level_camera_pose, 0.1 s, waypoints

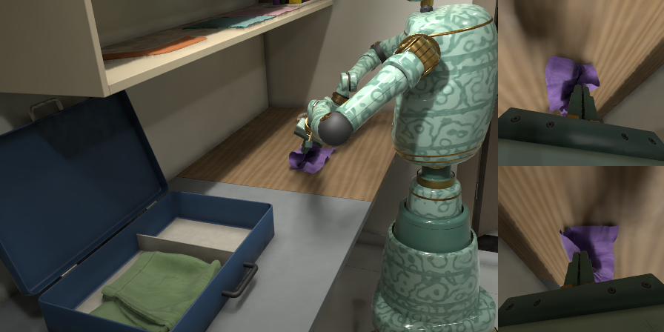R 247 655 1844, -48 88 -4, 82 43 -37, 1. L 150 652 1642, -21 82 53, -82 -44 36, 2. Base. Camera 748, -3 39 92, 100 9 0
R562664711452588496582543463001 L537663661479582553418456536002 B500500500

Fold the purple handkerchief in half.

R561660711456590493584538462000 L536659660485584552416461537000
